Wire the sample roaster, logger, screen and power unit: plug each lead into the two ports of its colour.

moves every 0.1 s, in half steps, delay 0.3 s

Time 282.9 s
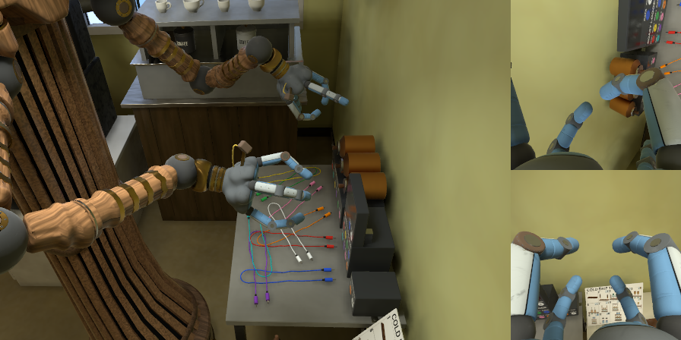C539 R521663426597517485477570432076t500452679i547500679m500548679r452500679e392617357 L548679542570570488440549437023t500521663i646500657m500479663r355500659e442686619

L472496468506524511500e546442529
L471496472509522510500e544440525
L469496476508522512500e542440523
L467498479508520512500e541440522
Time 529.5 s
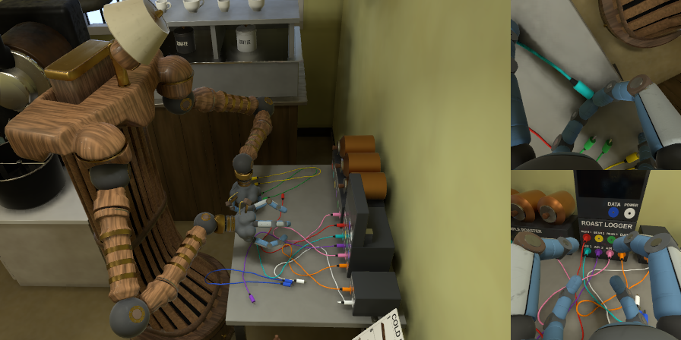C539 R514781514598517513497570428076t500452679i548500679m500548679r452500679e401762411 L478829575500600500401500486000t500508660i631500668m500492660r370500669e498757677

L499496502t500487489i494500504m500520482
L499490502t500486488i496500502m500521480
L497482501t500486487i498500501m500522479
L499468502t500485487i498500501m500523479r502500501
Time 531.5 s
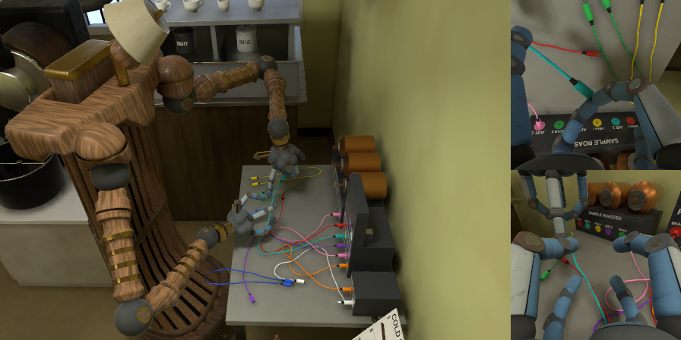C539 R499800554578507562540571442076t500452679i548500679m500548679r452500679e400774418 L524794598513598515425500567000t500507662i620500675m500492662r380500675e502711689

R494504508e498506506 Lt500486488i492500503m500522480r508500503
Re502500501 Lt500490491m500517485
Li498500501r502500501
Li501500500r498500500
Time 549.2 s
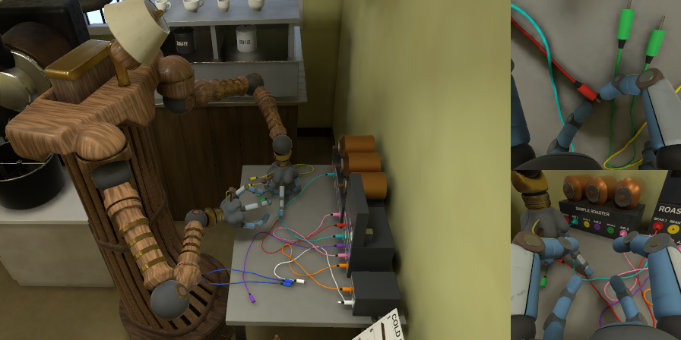C539 R496793551587518545521570431076t500452679i548500679m500548679r452500679e430755419 L518828603500600500400500507022t500521663i646500658m500479663r354500658e486738700

hold
Lt500495500m500505500
hold
Lt500495500m500505500
Lt500495500m500505500
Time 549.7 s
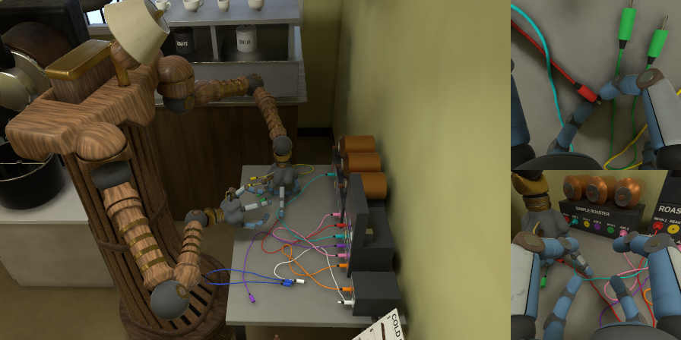C539 R496793551587518545521570431076t500452679i548500679m500548679r452500679e430755419 L518829603500600500400500507022t500521663i646500658m500479663r354500658e486739700

Lt500495500m500505500
Lt500495500m500505500
Lt500499499m500502499
L498500499t500491491i497500502m500515487r503500503
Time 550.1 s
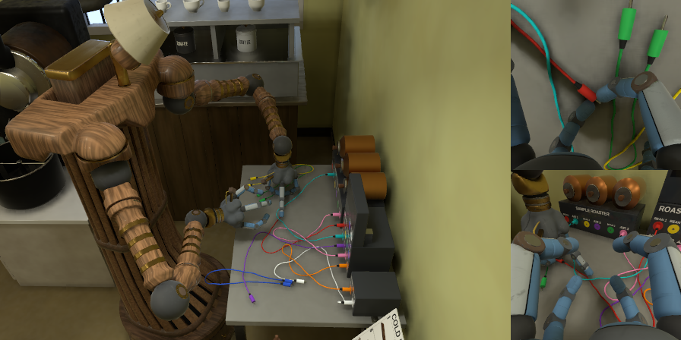C539 R496793551587518545521570431076t500452679i548500679m500548679r452500679e430755419 L518829603500600500400500507009t500514663i646500658m500485663r354500658e486739700

Lt500482482i494500505m500528472r507500506
Lt500475475i492500506m500535461r508500506
Lt500478479i492500506m500532467r508500506
Lt500487490i492500506m500521482r508500506
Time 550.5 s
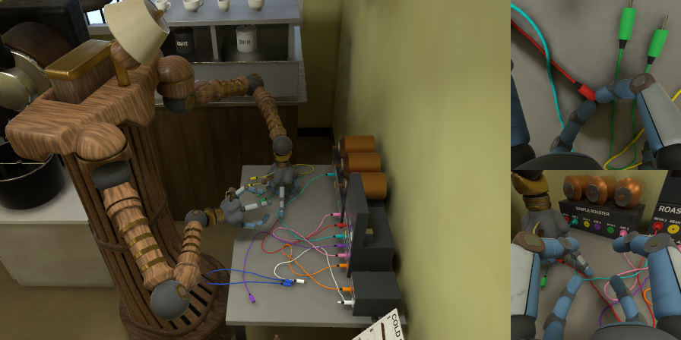C539 R495793551587518545521570431076t500452679i548500679m500548679r452500679e430755419 L518829603500600500400500507006t500512663i644500659m500487663r355500659e486739700

L498496499t500491494i492500505m500516488r508500505
L498492499t500493495i492500505m500512491r508500505
L498488499500500500500t500494496i492500505m500509493r508500505
L498482499t500496498i492500505m500506496r508500505
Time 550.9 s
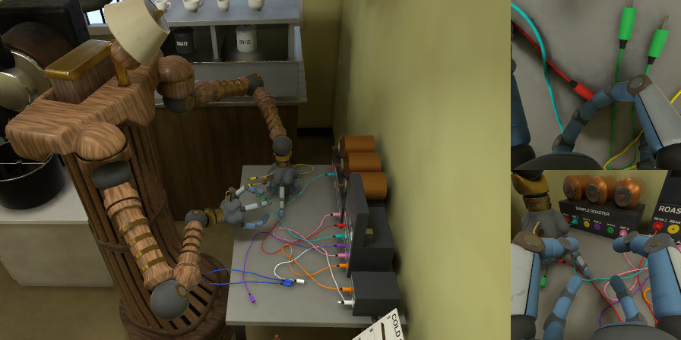C539 R496793551587518545521570431076t500452679i548500679m500548679r452500679e430755419 L518829603500600500400500507000t500506659i636500665m500494658r366500667e486739700

R498502504501498498500 L498472499t500498500m500502499
R498510510503492499500 L498460499t500499500i500500501m500501500r498500499
R498522521504484495500 L502450496503508499500i505500497r493500496
R499538532506474492500e493508501 L509438495507524499500t500498499i507500496m500503499r491500494e536444483
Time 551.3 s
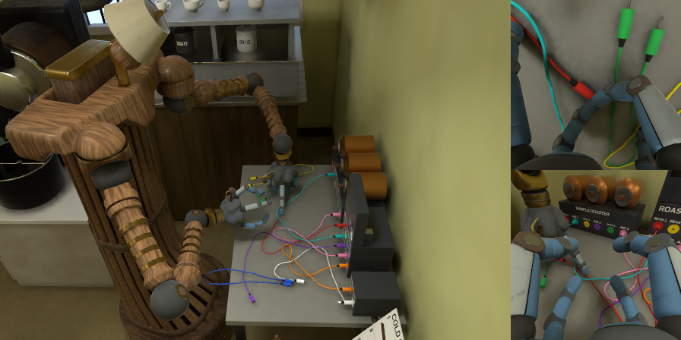C539 R496793552587518545521570431076t500452679i548500679m500548679r452500679e430755419 L518826603500600500400500507000t500506661i627500671m500494659r375500673e486738701

R499550543508466491500 L512434492514542497500t500497498i506500496m500504498r493500496
R500554546508464491500 L514438488517554496500t500496497m500505496r496500497
R499548539506468492500 L514446488518558495500m500506495r498500498
R497532527502478494500 L517448490517558490500t500495496i502500499m500507495r499500499
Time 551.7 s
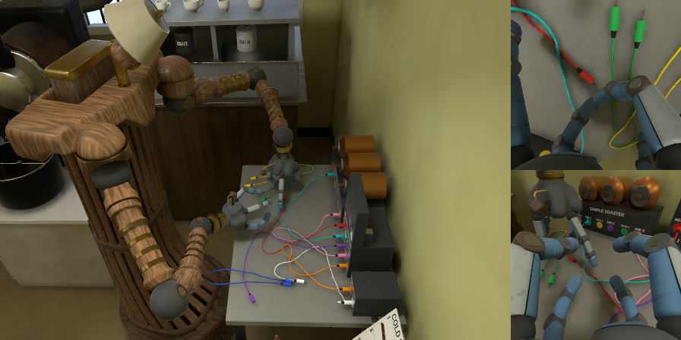C539 R496799558581512558534571438076t500452679i548500679m500548679r452500679e429756419 L520814603501600503402501519000t500507662i631500669m500493661r369500669e490730700

R496516514502488496500 L514462493512542492500t500494496m500508495e528448471
Lt500497498i492500505m500504498r507500505
Lt500499499i494500504m500500499r508500505
Li497500502r506500504
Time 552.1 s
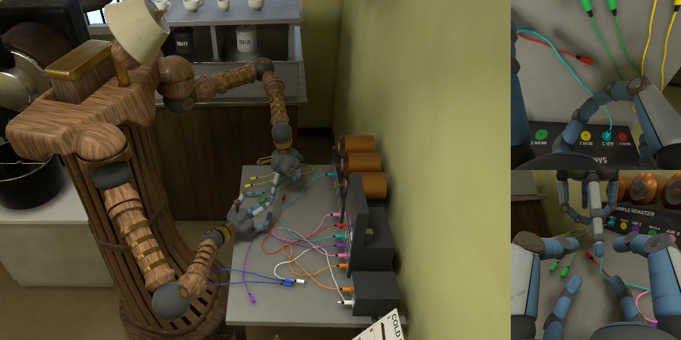C539 R495808566568505573549571449076t500452679i548500679m500548679r452500679e429760422 L524803601510599514419500558000t500507662i635500667m500493661r366500667e499715693

Lt500499499i499500500m500501499r501500500
R498492495500504500500 L497502501497494501500t500502499i503500498m500499500r496500497
R497484486499510502500 L497506503497486503500t500508500i510500493m500492501r488500492
R497468472496518505500 L495514511491472505500t500513500i515500489m500487501r487500491
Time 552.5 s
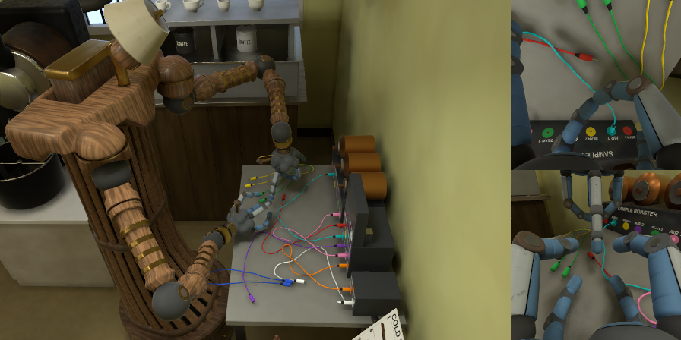C539 R495808566567505574550571450076t500452679i548500679m500548679r452500679e429760422 L525802601511598514421500561000t500508663i630500670m500491661r373500671e500712692

R498454460494528508500 L495522515486458507500t500512501i513500489r488500491
R498448455493534510500 L496526520484450506500t500507500i508500493r491500493
R498448454492534509500 L496526520484448506500t500502500e458546536
R499458462492528508500 L495520515488460503500t500499500e467532527
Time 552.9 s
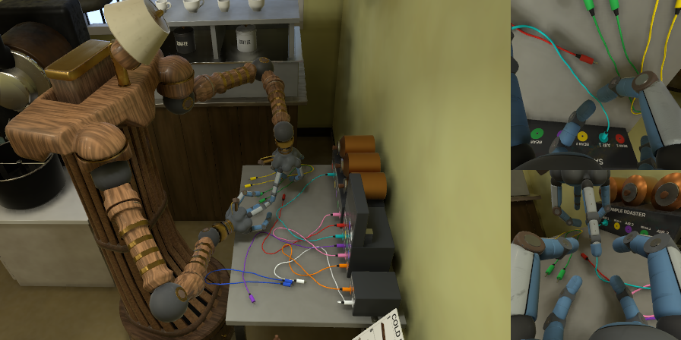C539 R496803562574508566542571444076t500452679i548500679m500548679r452500679e428759420 L524805602506599511412500548015t500518662i640500662m500483662r361500663e498715694

R498472475496518505500 L498512510491476500500t500499500
R497486486499510502500 L497506503496488500500
hold
L498498499
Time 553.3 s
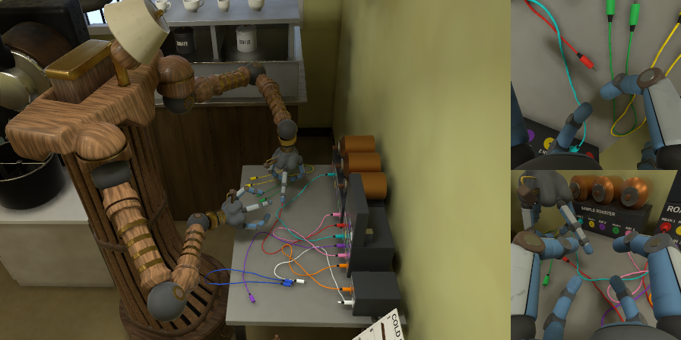C539 R496794553586517548524570432076t500452679i548500679m500548679r452500679e427756418 L523810606500600501401500516023t500521663i646500657m500479663r354500657e489725702

hold
hold
hold
L493506495
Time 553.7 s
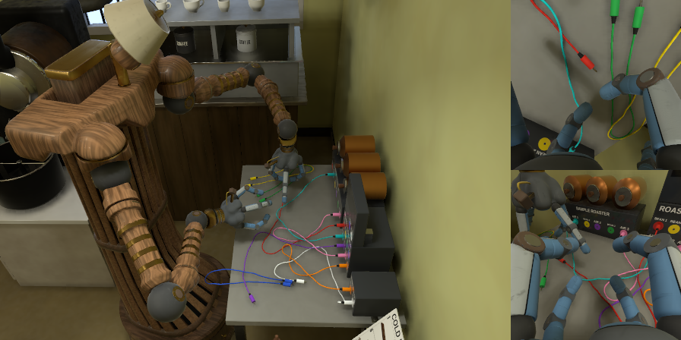C539 R496793551587518546522570432076t500452679i548500679m500548679r452500679e427756418 L523811606500600500401500513023t500521663i646500657m500478663r354500657e487726703

L490516489500502500500
L483532479500504500500
L480546476500506500500
L483550479498506499500
L488546486498504499500e506522487
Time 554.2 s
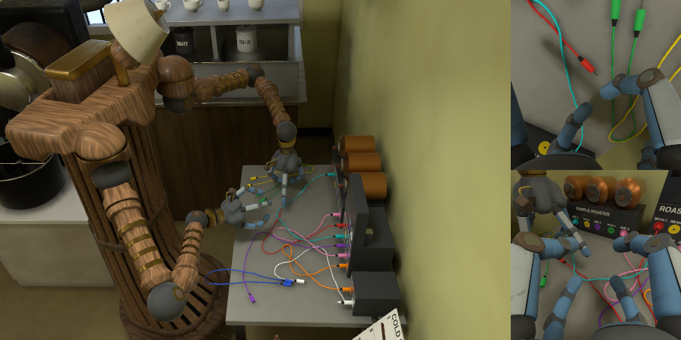C539 R496793551587518546522570432076t500452679i548500679m500548679r452500679e427756418 L522813605500600500401500514023t500521663i646500657m500478663r354500657e488728702

L492536492e505516489
L494526498
L496520498
L498514499
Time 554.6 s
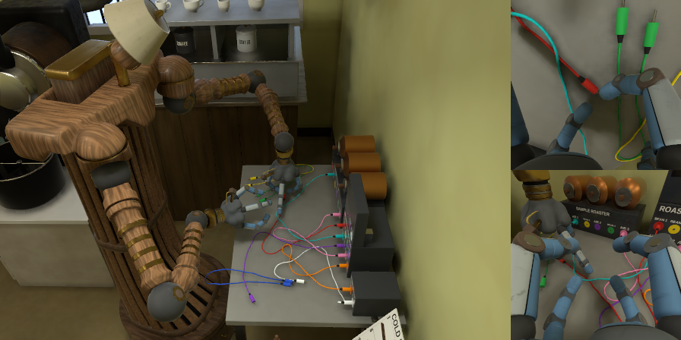C539 R496793551587518546522570432076t500452679i548500679m500548679r452500679e427756418 L520824601500600500402500517023t500521663i646500657m500478663r354500657e489734699

L498508499
L498504499
hold
hold
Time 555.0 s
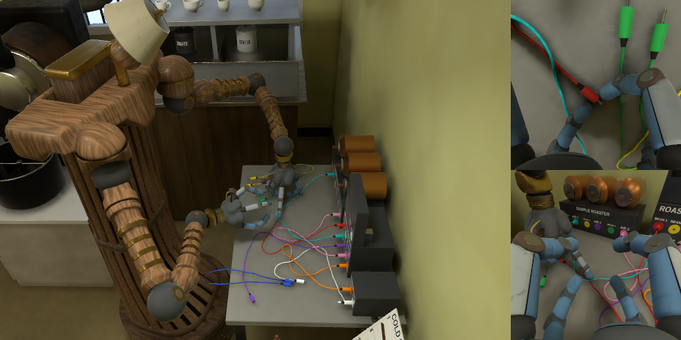C539 R496793551587518546522570432076t500452679i548500679m500548679r452500679e427756418 L519829601500600499402500517023t500521663i646500657m500478663r354500657e489737699

hold
Lt500495500m500505500
hold
Lt500495500m500505500
Lt500495500m500505500
Lt500495500m500505500
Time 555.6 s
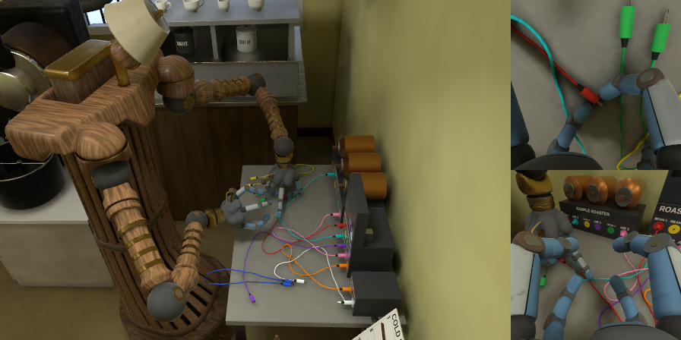C539 R496793551587518546522570432076t500452679i548500679m500548679r452500679e427756418 L519829601500600499402500517021t500520663i646500657m500479663r354500657e489737699

Lt500495500m500505500
Lt500497497i499500501m500505496
Lt500498497i497500503m500505495r502500502
Lt500496497i496500504m500507495r503500502
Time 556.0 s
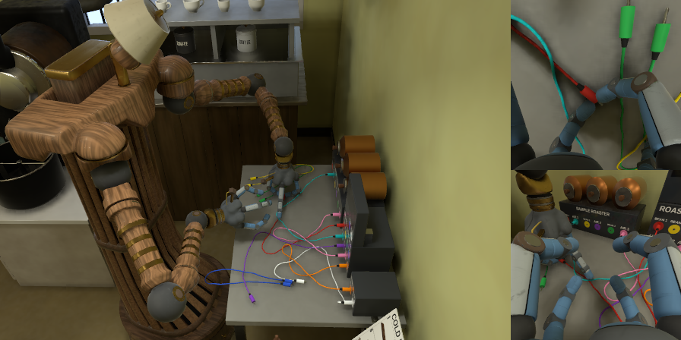C539 R496793551587518546522570432076t500452679i548500679m500548679r452500679e427756418 L519829601500600499402500517009t500513663i646500657m500485663r354500657e489737699

Li495500504r503500503
Lt500495497i496500504m500507496r502500502
L498494499t500494497m500508495r505500504
L498488499t500494496i497500502m500509494r503500502
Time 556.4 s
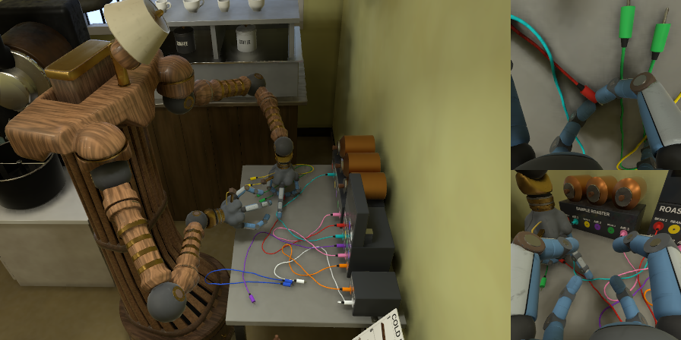C539 R496793551587518546522570432076t500452679i548500679m500548679r452500679e427756418 L519829601500600499402500517007t500513662i644500659m500486662r356500659e489737699

L498482499i498500501m500510494
R498502504501498498500 L498474499t500493495i499500501m500511493
R498510510502494496500 L498466499i498500502m500512492
R498522521504484495500 L501454498503506499500
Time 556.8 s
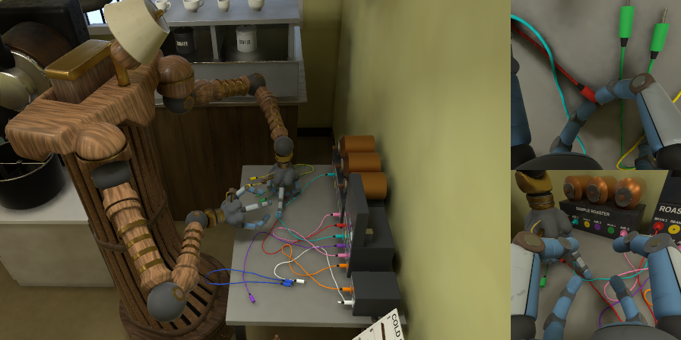C539 R496793551587518546522570432076t500452679i548500679m500548679r452500679e427756418 L519828601500600499402500517006t500512663i639500663m500486663r362500665e489737699

R498538536506474492500 L503442497507516499500t500492493i500500499m500513490r495500496
R498550545507468490500 L509434495512530497500e541436476
R497552547507464490500 L511436494518546495500t500491493i499500500m500515489r496500497e550422465
R497544538506468492500 L513440495520554493500t500490492i496500503m500515488
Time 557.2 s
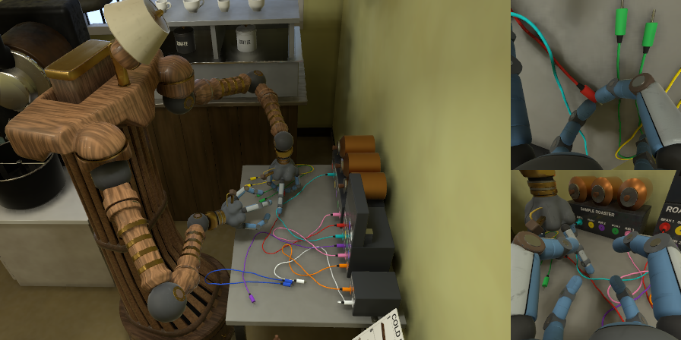C539 R496796554585515551527570434076t500452679i548500679m500548679r452500679e427757419 L520821601500600500402500519006t500512664i637500665m500486664r365500667e489733699

R495532526504478495500 L516442494519552491500
R496518514501488498500e500508504 L513450495515542491500t500489491m500517487r499500499
R498506506500494500500 L510464498509528493500
L507478499504514495500i498500501m500518486
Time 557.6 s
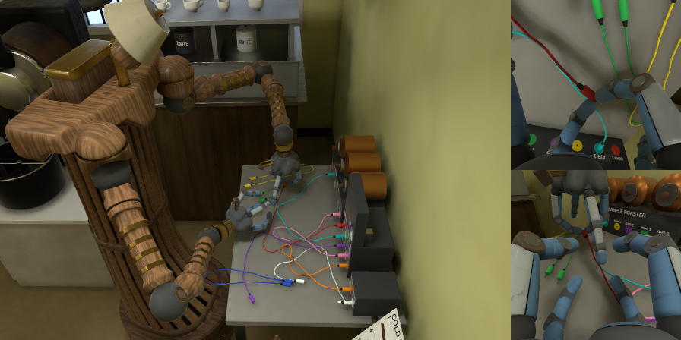C539 R496806565571506570547570446076t500452679i548500679m500548679r452500679e427761421 L523807601506599511413500549006t500512663i636500665m500486664r363500665e498718694

R498498499 Lt500488490i498500501m500519485
L498496499
L498498499500500500500t500487489i498500501m500520483r498500498
hold
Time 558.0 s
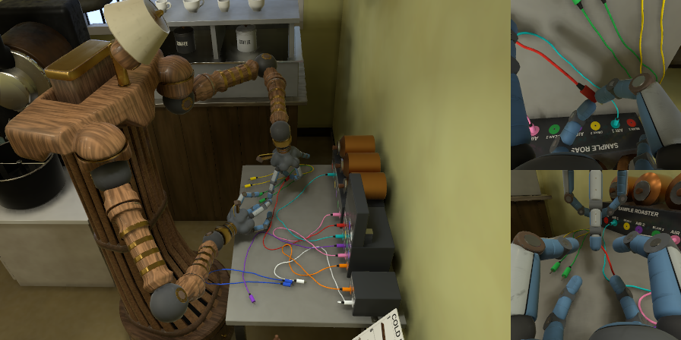C539 R495808567567505574550571450076t500452679i548500679m500548679r452500679e427762422 L526799600514598516426500567006t500512663i633500668m500486664r365500667e502709690

Lt500486488i498500501m500522482r498500498
R501498503t500504500i495500500m500495500r504500500
R508496508501500498500 Lt500485487i499500501m500523480r496500497
R516494518503500497500t500504500i495500500m500495500r504500500
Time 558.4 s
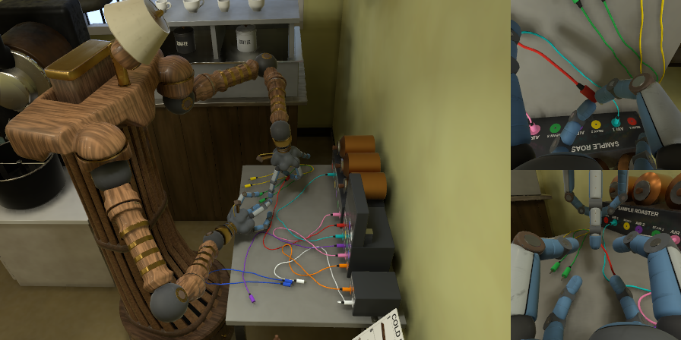C539 R495808567567505574550571450076t500452679i548500679m500548679r452500679e427762422 L526799600514598516426500568006t500512663i630500669m500486663r368500669e502709690

R526492531504500495500t500504500i495500500m500495500r504500500 Lt500484486i498500501m500524479
R533490540507502494500t500504500i495500500m500495500r504500500
R538488543508502492500t500504500i495500500m500495500r504500500 Li498500501m500526477r497500498
R538488543508500492500t500504500i495500500m500495500r504500500 Lt500483485i499500501
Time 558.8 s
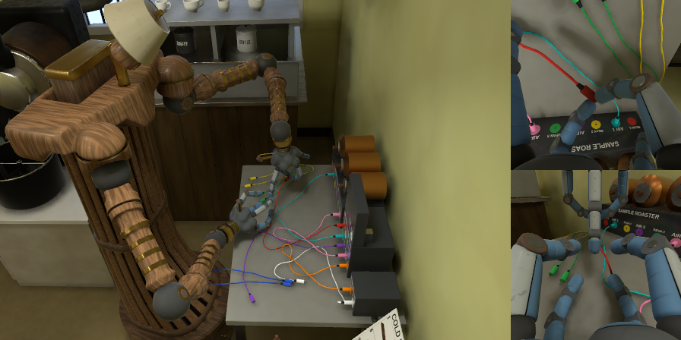C539 R498808570567503574551571451066t500456679i543500679m500543679r456500679e428763424 L526799600514598516426500568006t500512663i629500670m500486663r368500669e502709690

R538486543508500492500t500504500i495500500m500495500r504500500 L496498498i499500501m500527476
R539486541508502492500t500504500i495500500m500495500r504500500 Lt500482484i498500501m500527475r499500499
R538486543506502496500t500504500i495500500m500494500r504500500
R536486542503500499500t500504500i495500500m500494500r504500500 Lt500481483i498500501m500528474
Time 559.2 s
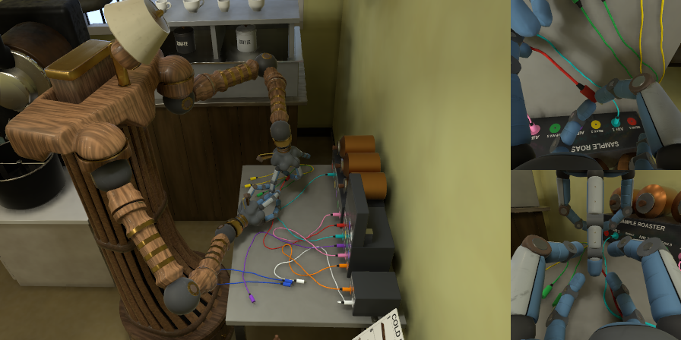C539 R507805579567496574554570455055t500462679i537500679m500537679r461500679e434770432 L526799600514598516426500568006t500512663i627500671m500486663r366500668e502709690

R534486538t500504500i495500500m500494500r505500500 Lm500529473r503500502
R530488532t500504500i494500499m500494499r505500500
R522490525t500504500i494500499m500494499r505500500 Lt500480481i498500501m500530471r505500503
R514492517t500504500i495500500m500495500r505500500
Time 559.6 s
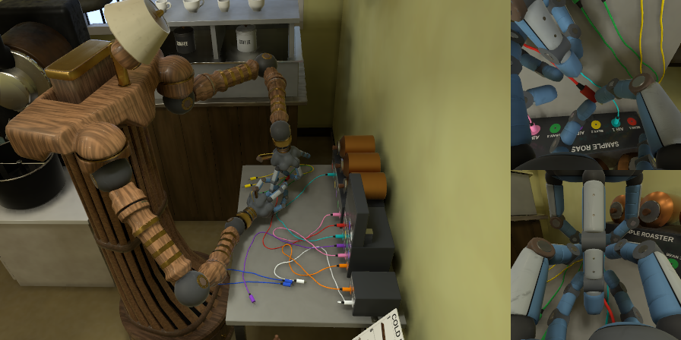C539 R516802589567491573556570457044t500467679i531500679m500531679r466500679e439775442 L526799600514598516426500568006t500512663i625500672m500486664r366500667e502709690

R510494513t500504500i496500500m500496500r505500500 Lt500479480i498500502m500531469r503500502
R507494509t500504500i496500500m500496500r505500500 Li498500501m500532469r504500502
R504494506t500504500i495500500m500495500r505500500
Rt500504500i496500500m500495500r505500500 Lt500478479i498500501m500533467r503500502
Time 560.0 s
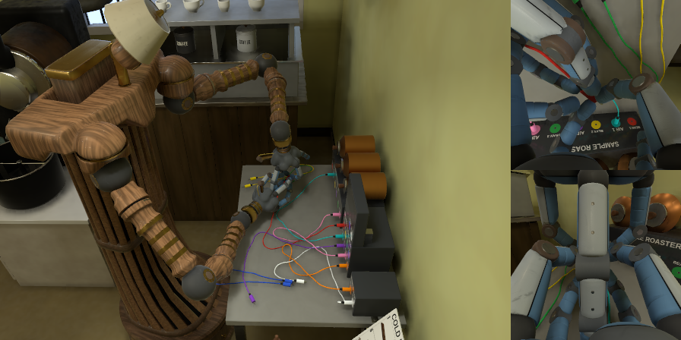C539 R521801594567491573556570457032t500472679i525500679m500524679r471500679e444775447 L526799600514598516426500568006t500512663i623500673m500486664r371500671e502709690

Rt500504500i496500500m500495500r505500500 Li498500501m500533466r504500502
Rt500504500i495500500m500495500r505500500 Lt500477478m500534465r504500502
Rt500504500i495500500m500495500r505500500
Rt500505500i494500500m500494500r506500500 Lt500476477i498500501m500535464r503500501
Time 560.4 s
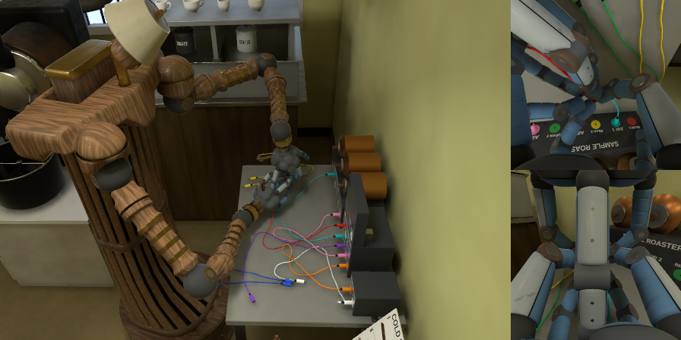C539 R522800595568491573556570457023t500477679i521500679m500519679r477500679e445775449 L526799600514598516426500568006t500512664i621500674m500486664r375500673e502709690

Rt500505500i494500500m500494500r506500500 Lt500476476m500535462r504500501
Rt500505500i493500499m500496499r506500499
Rt500503500i492500499m500499499r501500499 Lt500475475i498500501m500536460r502500501
Rt500500499i495500499
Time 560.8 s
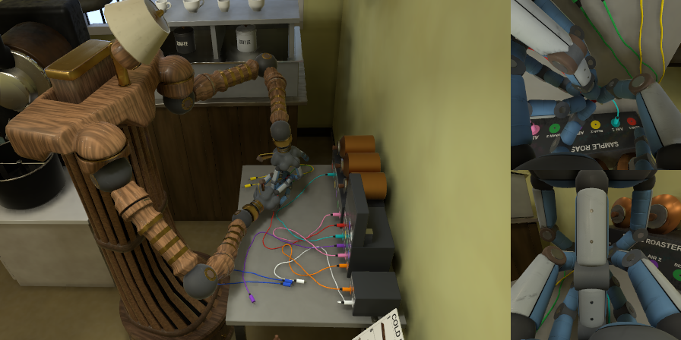C539 R522800595568491573556570457013t500481679i517500680m500514680r482500680e445775448 L526799601514598516426500568006t500512664i619500675m500486664r380500675e502709690

Rt500507496i490500494m500488494r512500494 Lt500486488i499500500m500522482
Rt500512493i483499489m500479488r521500489 Lt500500499i501500500m500501500
Rt500516491i478500484m500474484r526500484 Lt500501500m500499500
Ri478500485m500476485r525500485 Lt500502500m500498500r500500499
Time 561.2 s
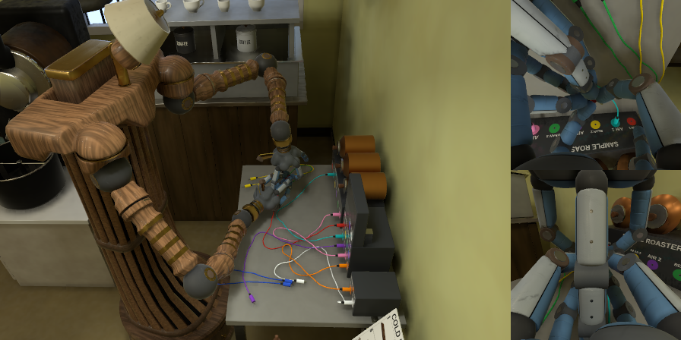C539 R522800595568491573556570457011t500483679i513501681m500514680r482500680e445775448 L526799601514598516426500567006t500512664i617500676m500486664r383500676e502709690

Lt500502500m500497500
Lt500503500m500497500
Lt500509499i511500494m500493500r489500495
Lt500509498i516500490m500494499r480500489
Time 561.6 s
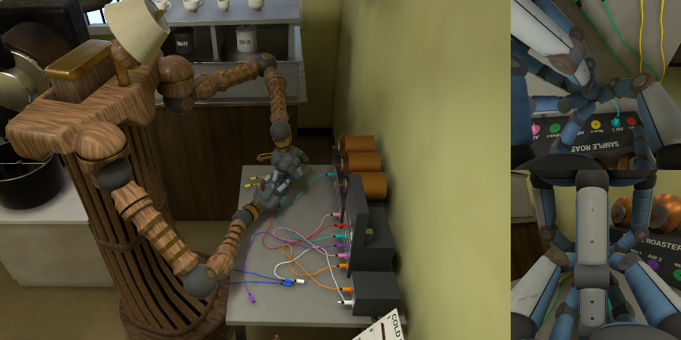C539 R522800595568491573556570457007t500484679i512500679m500511679r485500679e445775449 L526799600514598516426500568009t500514664i619500676m500485664r383500676e502709690

Rt500513493i482500489m499480488r521499488 Lt500508498i516500490m500496499r481500489
Rt500511494i485500491m499484491r517499490 Lt500502500i508500495r486500490
Rt500513493i483500489m499481489r520499488 Lt500498501i520500485r490500492
Rt500514492i480500488m499479487r522499487 Li521500484r492500494
